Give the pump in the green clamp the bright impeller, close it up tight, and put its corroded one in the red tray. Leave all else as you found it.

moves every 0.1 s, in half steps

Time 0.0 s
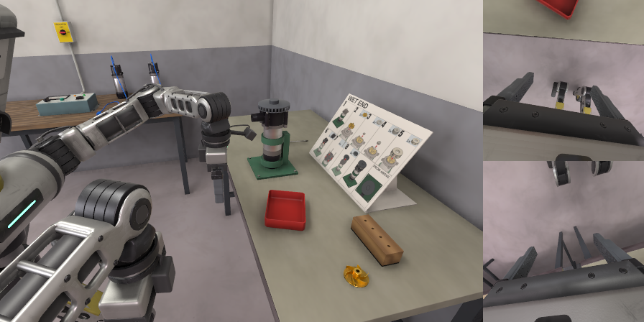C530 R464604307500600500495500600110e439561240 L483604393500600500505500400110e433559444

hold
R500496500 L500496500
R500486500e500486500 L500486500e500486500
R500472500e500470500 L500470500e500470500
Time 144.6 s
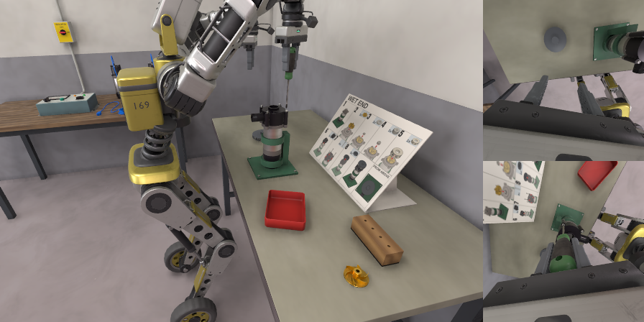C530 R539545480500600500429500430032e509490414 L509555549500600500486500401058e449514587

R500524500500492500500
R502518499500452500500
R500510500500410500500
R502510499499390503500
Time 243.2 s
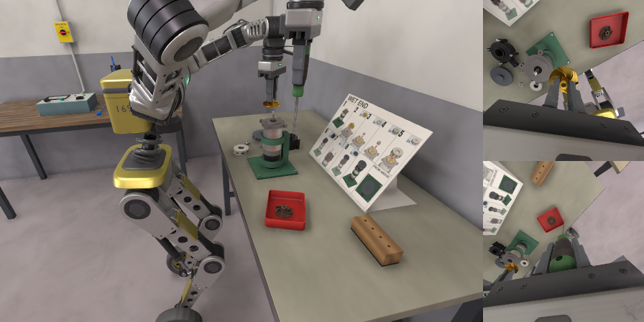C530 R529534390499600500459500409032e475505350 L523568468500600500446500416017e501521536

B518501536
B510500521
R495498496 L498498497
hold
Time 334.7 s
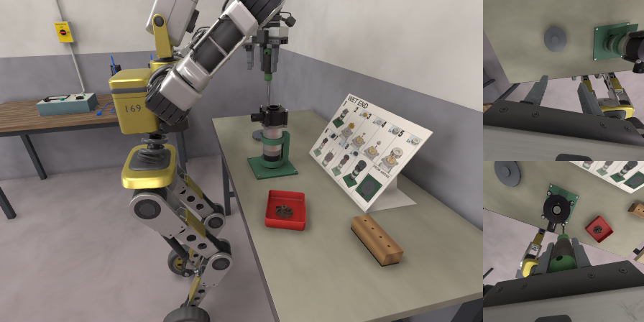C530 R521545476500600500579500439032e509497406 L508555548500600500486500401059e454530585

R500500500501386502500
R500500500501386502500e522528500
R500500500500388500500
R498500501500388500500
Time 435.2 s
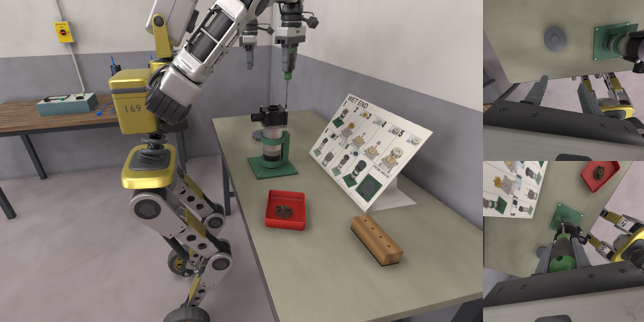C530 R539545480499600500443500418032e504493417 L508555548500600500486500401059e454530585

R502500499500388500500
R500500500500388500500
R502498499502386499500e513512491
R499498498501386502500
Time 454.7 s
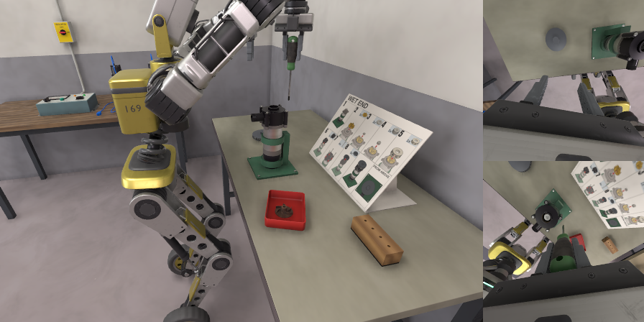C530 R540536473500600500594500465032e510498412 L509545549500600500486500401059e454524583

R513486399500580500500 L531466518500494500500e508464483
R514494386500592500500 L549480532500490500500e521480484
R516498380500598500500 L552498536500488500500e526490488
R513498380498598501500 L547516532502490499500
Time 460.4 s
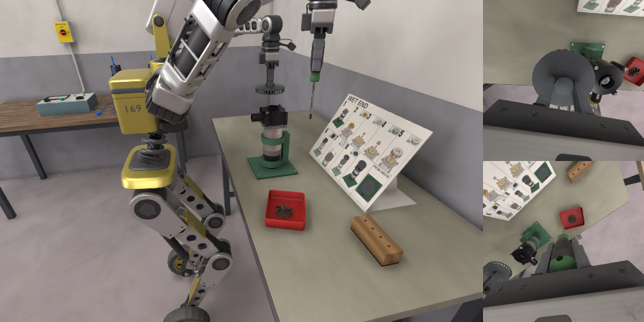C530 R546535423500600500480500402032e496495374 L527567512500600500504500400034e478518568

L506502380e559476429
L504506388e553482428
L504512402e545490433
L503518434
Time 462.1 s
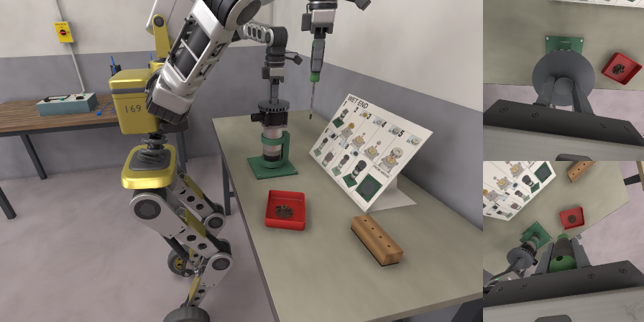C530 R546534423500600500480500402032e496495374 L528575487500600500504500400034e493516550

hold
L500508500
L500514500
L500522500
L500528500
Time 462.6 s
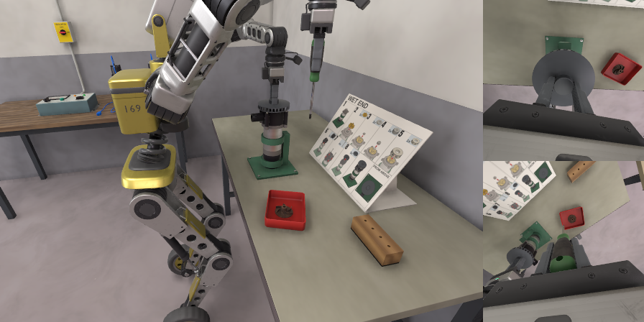C530 R546534423500600500480500402032e496495374 L528576487500600500504500400035e493516550

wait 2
L498518501
L498508501
L498500501
L498494501
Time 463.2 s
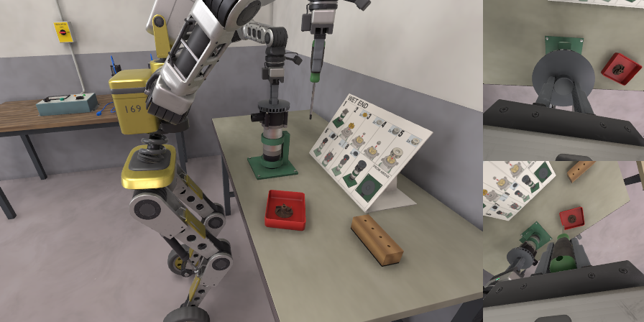C530 R546535423500600500480500402032e496495374 L528576487500600500504500400034e493516550

hold
L500494500
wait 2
L500496500500500500524
L500498500
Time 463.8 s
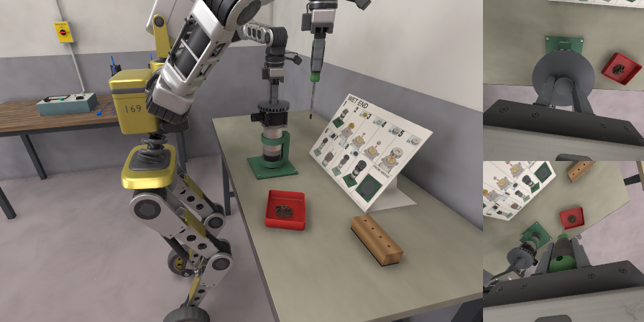C530 R546534423500600500480500402032e496495374 L528575487500600500504500400036e493516550

L500500500
hold
hold
hold
hold
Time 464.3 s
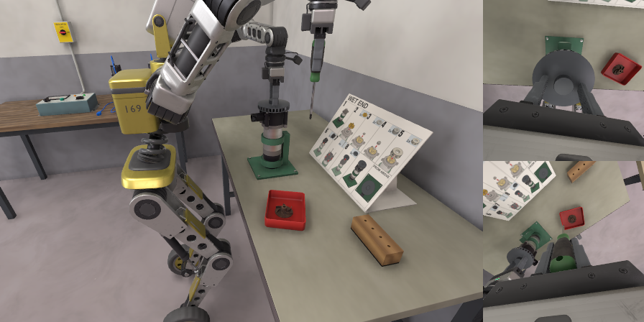C530 R546534423500600500480500402032e496495374 L528575487500600500504500400058e493516550

hold
R497498521508480502500 L500476500
R493496545517456501500 L500450500e488476496
R490496566525436498500 L499440503494510499500e483476504
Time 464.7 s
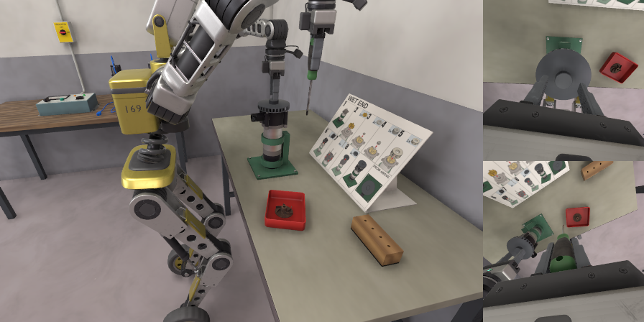C530 R545534430499600508502508400032e498496374 L528568487500600499503499400058e492514550

R486496578531422497500 L502442506489520498500
R484494586535416492500 L505450516482536495500
R487494587536416486500 L507456519475550490500
R485494588537418481500e526524507 L507456522469560485500
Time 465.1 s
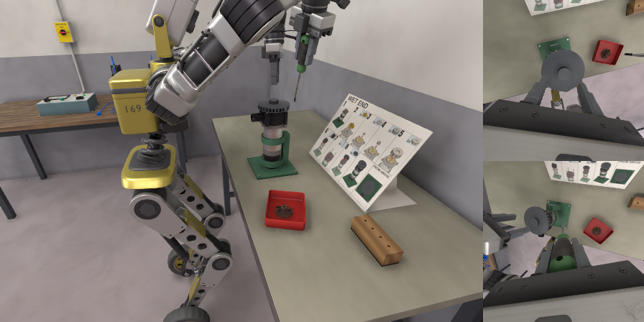C530 R542533448494595531561528426032e504502375 L529557490503598483472484405058e488515557

R485492588539420475500e524524508 L508454523468564480500
R487490587540422469500e529528508 L508452523468564476500
R486492585539424465500e531530511 L508450523469562470500
R485494584540430462500e530532514 L509450525470562465500
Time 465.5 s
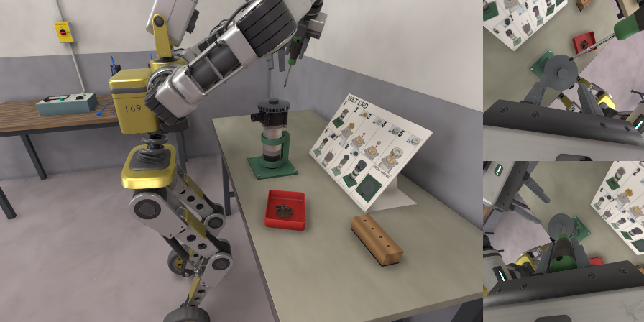C530 R539531467491584553596522482032e510507378 L531547496508590457428475435058e482523568

R487498582537438462500e530532517 L509450525471560462500
R488518581530452469500e530530524 L508450523471556459500
R486538578521466477500 L508452523473550458500
R489546564511482488500 L506462520479538464500
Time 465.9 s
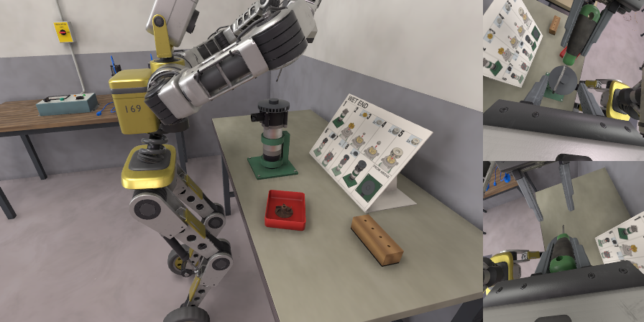C530 R536536485488574566599501517032e517514383 L532536501511575435404492474058e477530574

R493542545 L504472514485526474500
R495526522 L503486505493514485500
hold
L499500498
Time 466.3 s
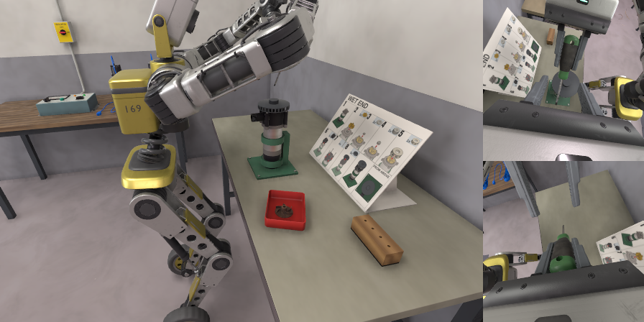C530 R535541489488574566598501517032e519516386 L533533502512571430401500483058e477533576

hold
L501502497
L502516484
L505532471
L507540462e508510497
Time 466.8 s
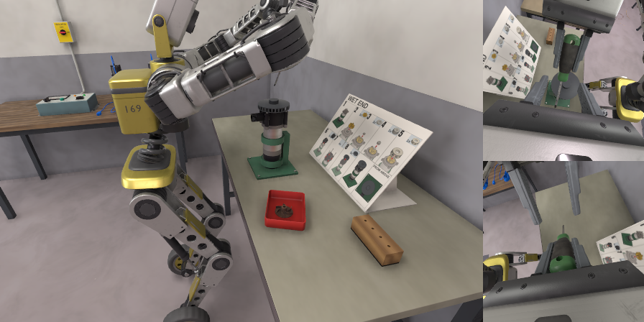C530 R535541489488574566599501517032e519516386 L533537499512571431402500483058e478534575

L507542460e512506492
L506538461
L505532468
L502518482
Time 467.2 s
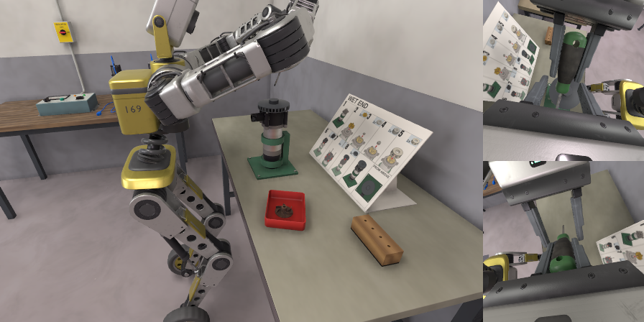C530 R535541489488574566599501517032e519516386 L535545491512571431402500483058e480536574

hold
hold
L500500500500500500460
L500500500500500500460
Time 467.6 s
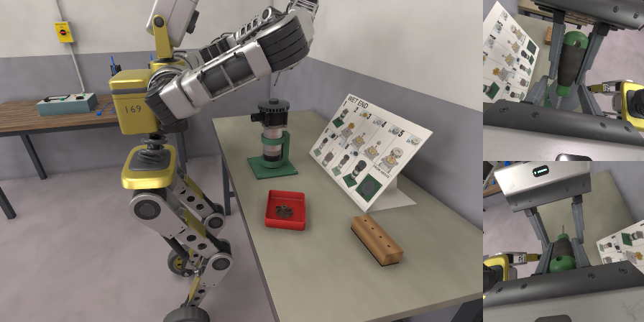C530 R535541489488574566599501517032e519516386 L535546490512571431402500482044e481536574

L500500500500500500460
L500500500500500500471
R500500500502500499500
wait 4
R500500500500500500530
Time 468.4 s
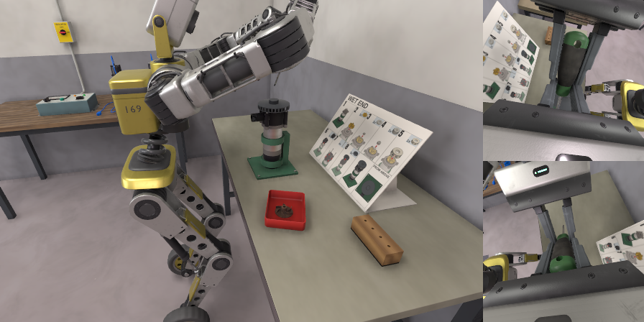C530 R535541489488574566599501517032e519516386 L535546490512571431402500483026e481536574

hold
hold
hold
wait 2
R504480483 L500518522502504496500
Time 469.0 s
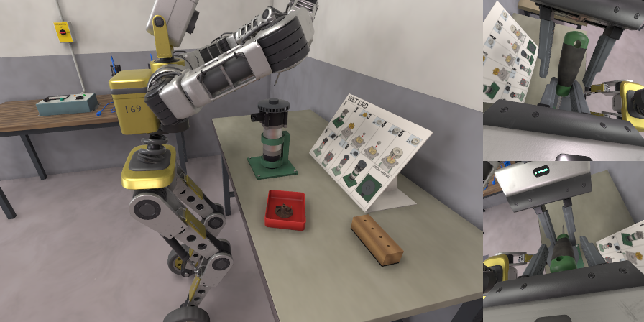C530 R535541489488574566599501517062e519516386 L535546490512571431402500482026e481536574

R507460462 L499534543507510493500
R507448445497500499500 L506532553516520485500
R508450431492500498500 L515520557527534475500
R507474415481500496500e476480466 L521514565537548469500e511484491
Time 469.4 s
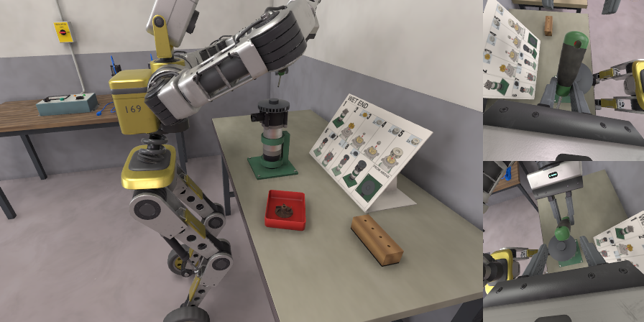C530 R537531478489576564599501517062e516514380 L536552501510577438401513499026e479539575

R504500402471500495500e472480464 L526510574542560466500e516478485
R500518390462500493500e472486464 L528510577545566466500e520478480
R501528380457500492500e472492464 L529510579545568471500e522480479
R501532376455500493500e472494464 L529510579545572478500e523482476
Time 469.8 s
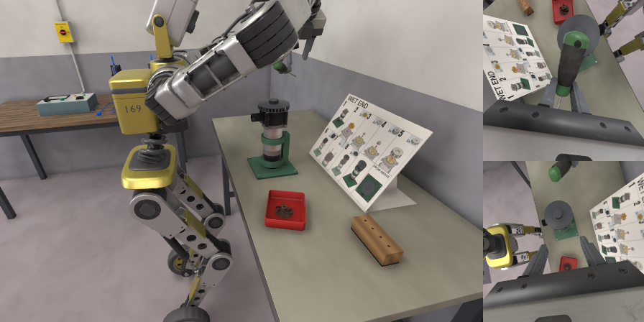C530 R537534454493590543599500517062e509511372 L542554517506592461419527551026e482535572

R499530377455500493500e473496465 L529516579543574482500e521484477
R500528379455500493500e474498467 L529532574540572488500e515492483
R499524384455498493500e476500470 L527552571538568492500e508492490
R501520406463498495500e482502476 L521582558531556497500e501508502
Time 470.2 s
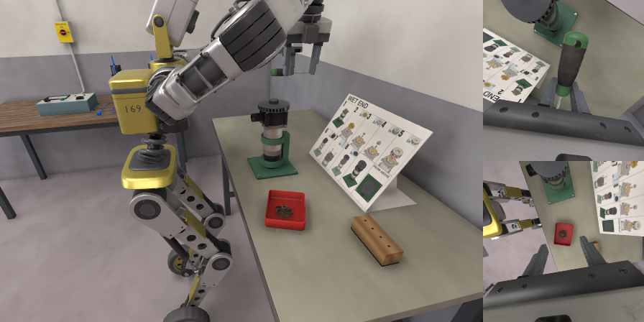C530 R537539428498599512599500517062e503511364 L548562534501599488461511591026e486532568

R500514433473500496500 L517604544523542499500e498528508
R499508465 L510620527513526501500
R500502488494500499500 L506622513506514501500
L502622506
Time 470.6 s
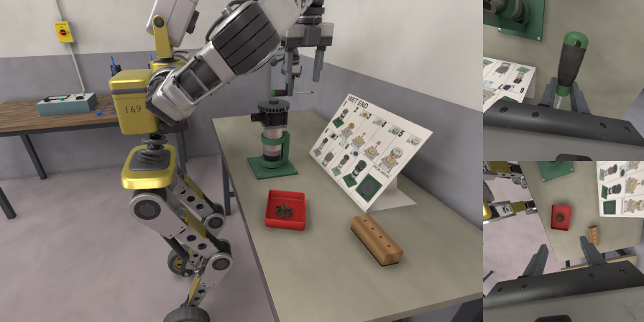C530 R537541419500600500599500517062e501511361 L551587540499600500482500598026e486541570

L499622503
R501502502 L499622498
L501622497
L502622499
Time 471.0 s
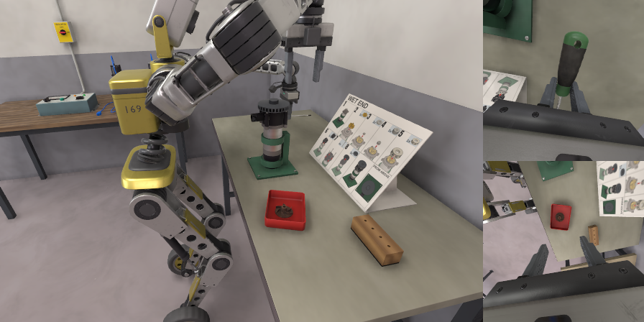C530 R537541419500600500599500517062e502511362 L550614540499600500482500598026e485554570

L500620500501500497500
L500608500
L500592500e505536485
L500564500e504524488
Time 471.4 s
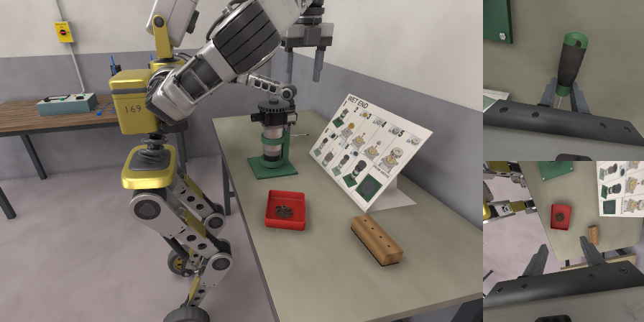C530 R537541419500600500599500517062e502511361 L550638540500600500483500598026e486564568

L500538500e505514492
L500516500
hold
hold
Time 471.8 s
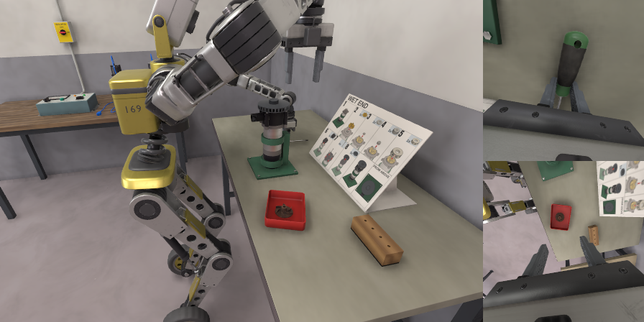C530 R537541419500600500599500517062e502511362 L550643540500600500482500598026e487566567

L500500500
L500500500500500500530
hold
hold
hold
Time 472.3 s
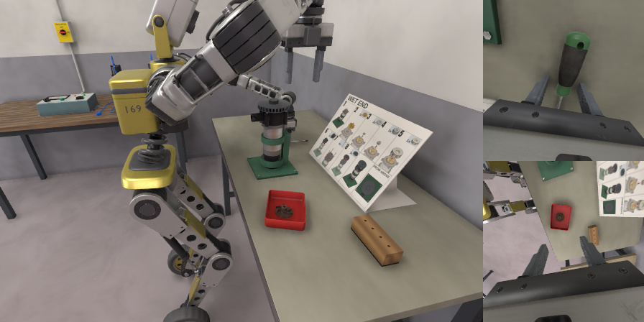C530 R537541419500600500599500517062e502511362 L550643540500600500482500598056e487566567

L500496500
L500476500
L500452500
L500428500
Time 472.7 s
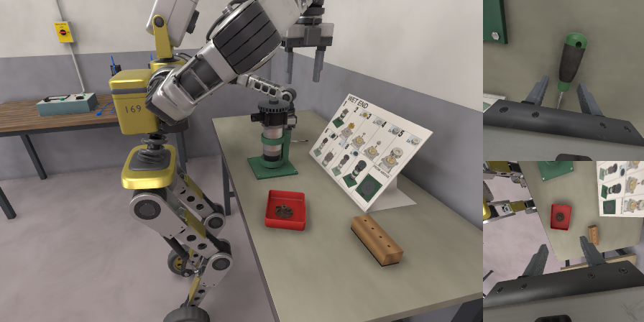C530 R537541419500600500599500517062e502511362 L550638540500600500483500598056e486564568

L500410500
L500402500
L500406500
L500426500e500464504
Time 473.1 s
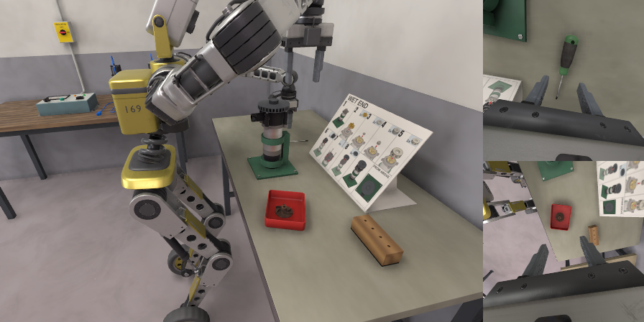C530 R537541419500600500599500517062e502511362 L551617540501600500482500598056e485556571

L500448500
L500474500
L500492500
hold
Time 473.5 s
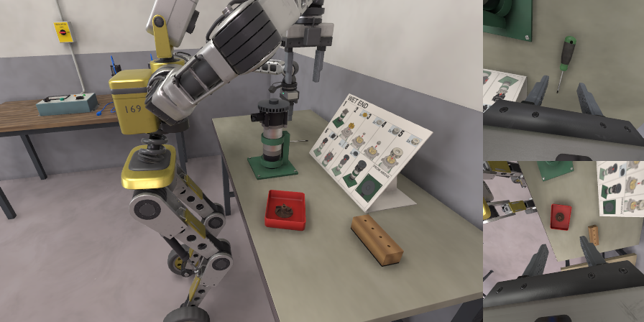C530 R537541419500600500599500517062e502511362 L550610540500600500482500598056e485552571

hold
hold
hold
hold
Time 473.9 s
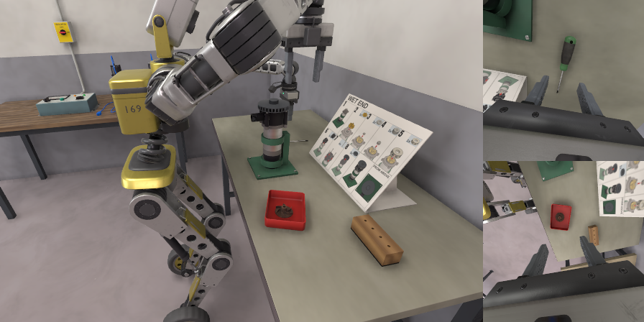C530 R537541419500600500599500517062e502511362 L550610540500600500482500598056e485552571

hold
hold
hold
hold
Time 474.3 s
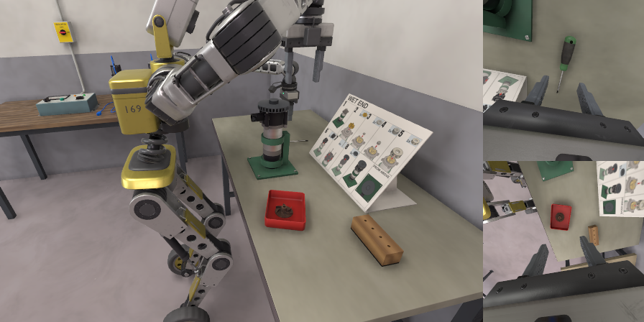C530 R537541419500600500599500517062e502511362 L550610540500600500482500598056e485552571

done
